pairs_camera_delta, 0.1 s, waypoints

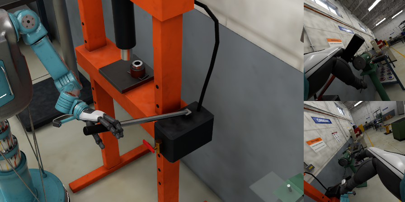R -522 -142 1206, 88 2 48, 37 60 -71, 96, tips 15 -12 123, 21 106 124, 4 106 125. L -141 132 1416, 54 84 -2, -61 41 67, 85, tips 15 3 124, 21 -99 125, 4 -96 125. Camera 2135, -3 -75 -66

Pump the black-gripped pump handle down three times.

R: position x=+1 y=+1 z=-2 | L: position x=-7 y=+49 z=+35 rotation rx=+4.6 ry=+3.1 rz=-3.4 grip=-2 thumb thumb_x=+0 thumb_y=-1 thumb_z=+0 index index_x=-1 index_y=+4 index_z=+1 middle middle_x=+0 middle_y=+0 middle_z=+0
